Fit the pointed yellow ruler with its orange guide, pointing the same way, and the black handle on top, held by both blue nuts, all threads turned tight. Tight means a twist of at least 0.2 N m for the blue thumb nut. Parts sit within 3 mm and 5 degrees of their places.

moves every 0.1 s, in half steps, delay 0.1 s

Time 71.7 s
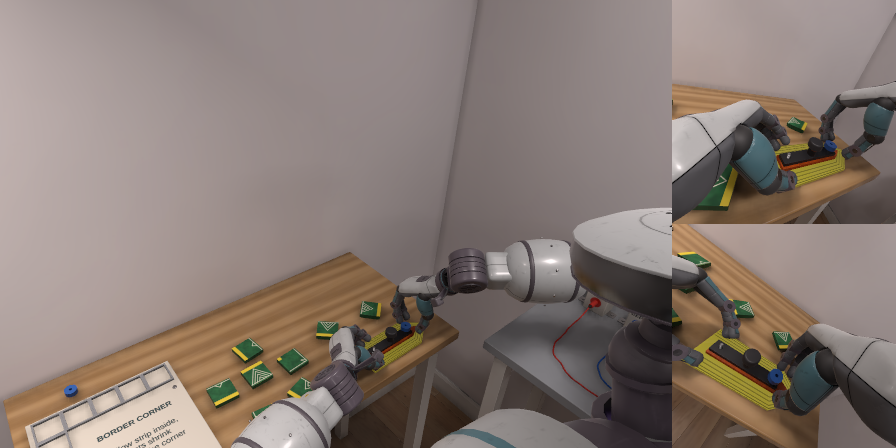C531 R555715487500600500436500576034t521531653i534586655m509585654e687652453 L528720462561564548551515415048t521476653i534408655m510408655e444688318

R447502493 Lt486510499
R460502463
R481502449t505505500
R517500462t505506500e521494493 Lt486510499
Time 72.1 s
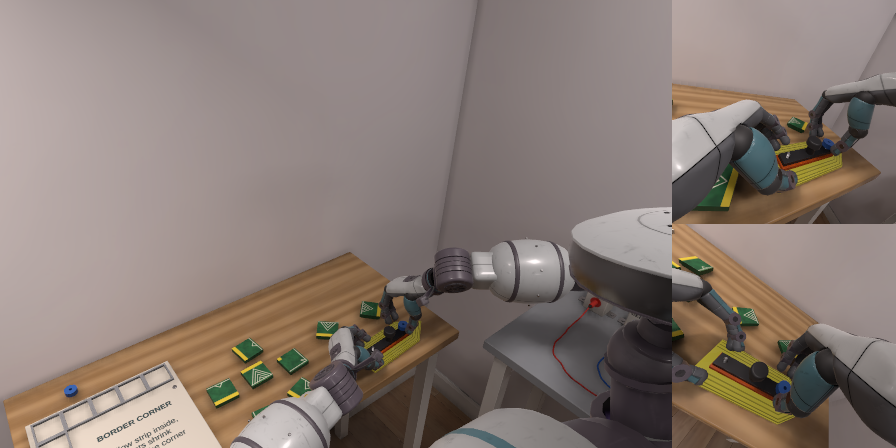C531 R547715484500600500435500576036t520528653i534586655m509585654e680655456 L527720462561564547551514415048t522476653i534408655m510408655e444688318

R545502485t501502500 Lt486510499
R552502518
R539504541t499499500
R506502551 L500520500
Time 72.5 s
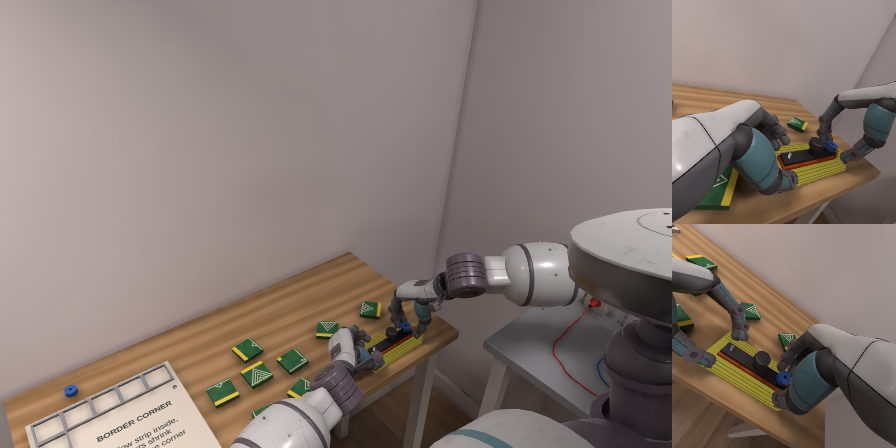C531 R554715483500600501435499576034t522532653i534587655m509586654e686653454 L527720462561564548551514415048t522477653i534408655m510408655e444688318

R474502543
R452502513 Lt486509499
R449504480e456512516
R468502457
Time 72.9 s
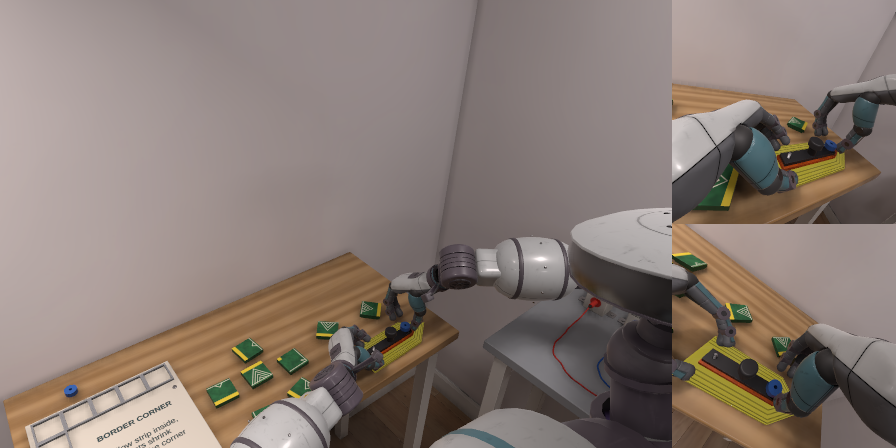C531 R550715488500600500436500576038t516527653i534586655m509585654e683654455 L527720462561564547551514415048t522476653i534408655m510408655e444688318

R496502451t506506500 Lt487510499
R529504470t504505499
R551502497t501501500
R548502530m500499500 Lt486509499
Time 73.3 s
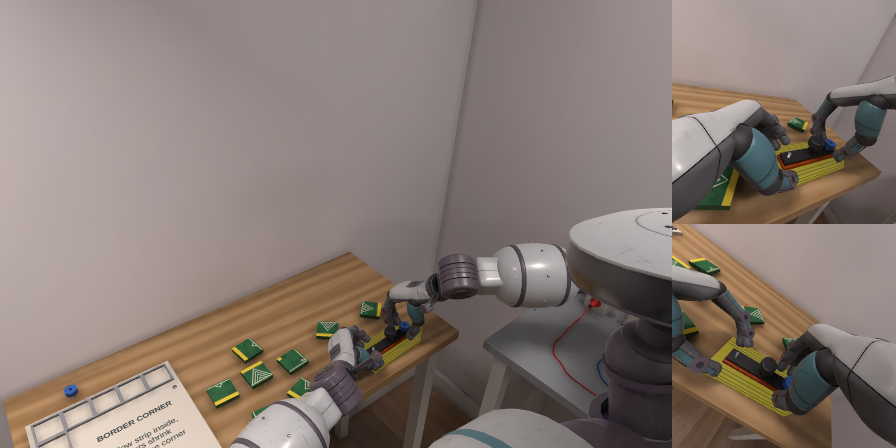C531 R550715481500600501436499576034t522532653i534586655m509587655e682655455 L527720462561564548551514415048t523477653i534408655m510408655e444688318

R527502550t499499500 L500520500
R491502549
R462502531e464502517 L500522500
R448504497e454510519 Lt486508499
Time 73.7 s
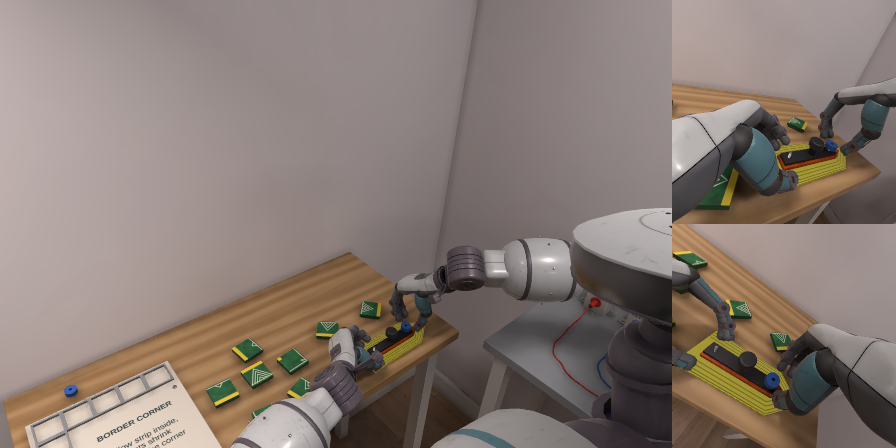C531 R553715489500600500436500576034t521531653i534586655m509586655e686653453 L527720462561564548551515415049t523477653i534408655m510408655e444688317

R455502470e463514514
R480504451t505504500e488514503
R510500455t506506500e515502491 Lm499500500
R539500483t502502500 Lt485509500
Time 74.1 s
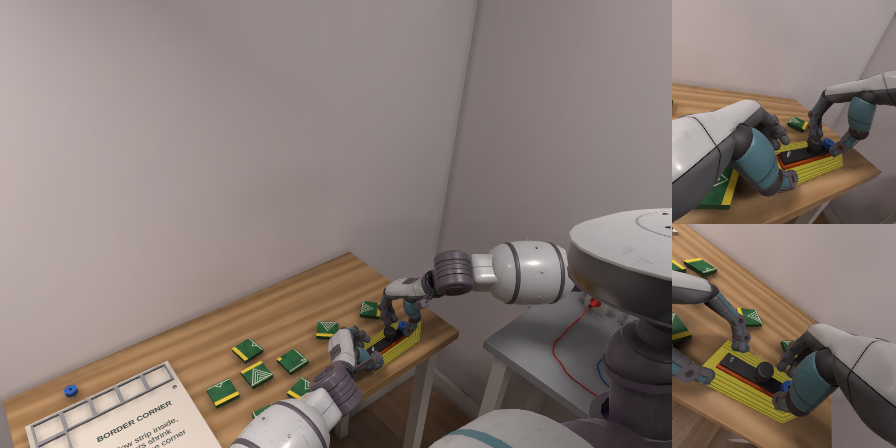C531 R547715482500600500436500576035t521530653i534586655m509585655e680655456 L527720462561564548551515415048t523476652i534408655m510407655e444689317

R551502513
R539506538t499499500 Lm499501500
R519504551m500495499 Lt485508500
R506504541i499496500m500499500
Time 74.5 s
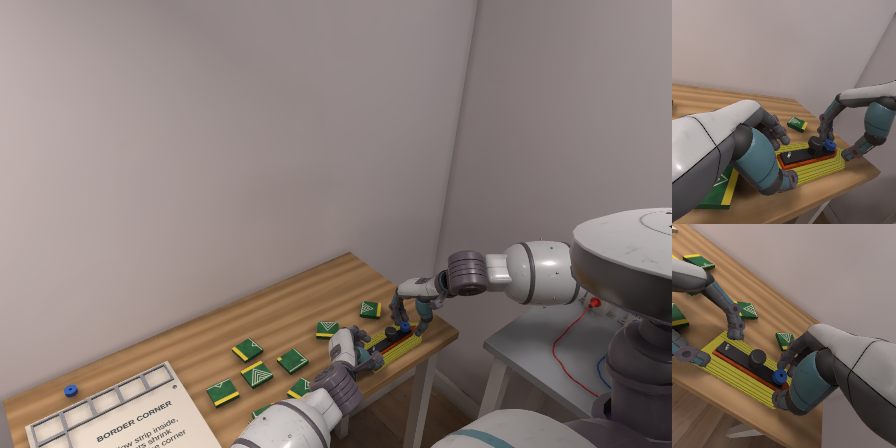C531 R555715485500600500435499576035t522531653i534588655m509586655e687653453 L527720462561564548551515415048t523476653i534408655m509407655e444688317

hold
R499504504
R500502503 Lt485508499
L502522501m500501500
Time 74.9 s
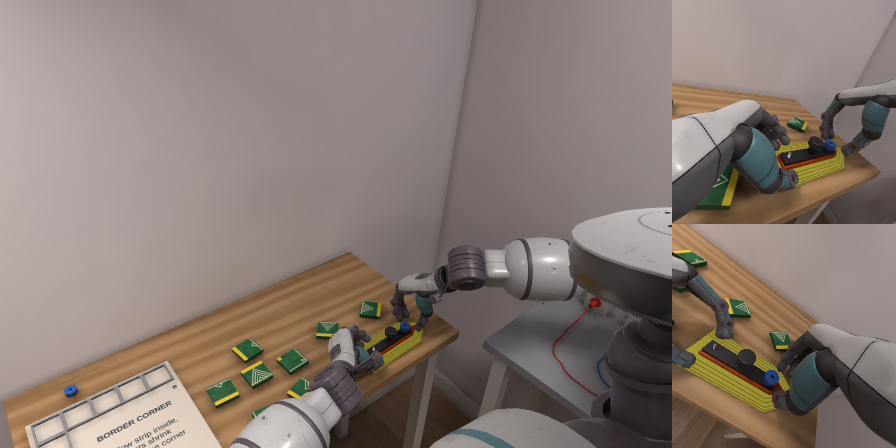C531 R555715488500600500436500576034t521531653i534585655m509585655e687652453 L527720462561564547551515415048t523476654i534408655m509407655e444688317

L502520501m500501499
R499504504
R498504506
hold
Lm500499501
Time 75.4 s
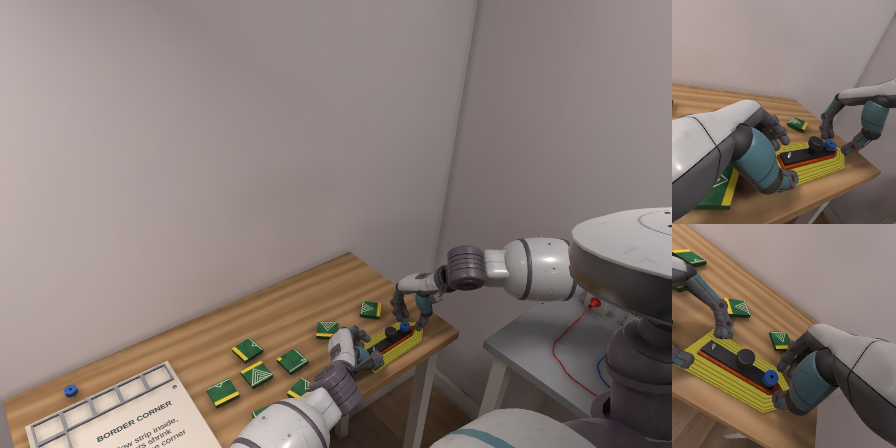C531 R555715489500600500436500577034t521531653i534585655m509585655e687652453 L527720462561564547551514415047t523476654i534408655m509408654e444688317

hold
Lt485509498
R488504503
R465504508
R451502497e457510519 Lm501500500
R452500474
